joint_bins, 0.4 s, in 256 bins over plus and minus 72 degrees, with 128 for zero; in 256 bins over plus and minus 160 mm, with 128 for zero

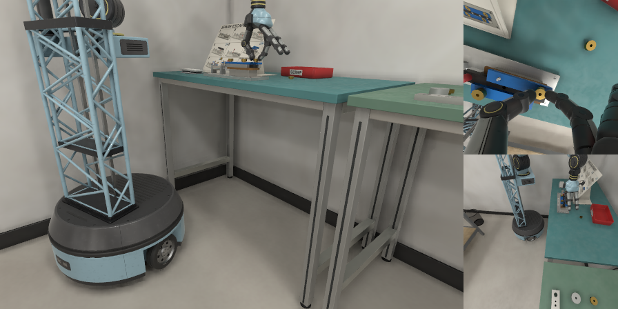R joints 57 29 -2 108 1 42 34, 381 -537 949, 0 0 -100, -8 -100 0, 15, tips 0 -21 175, 30 126 155, 0 18 179, -30 126 156. Torso joints 480. Base. Camera -735 -1065 951, 81 47 -35, 50 -86 1

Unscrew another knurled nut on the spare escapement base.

143 129 146 128 115 128 67 1 128 128 128 128 128 128 128 128 128 128 128 128 128 128 128 128
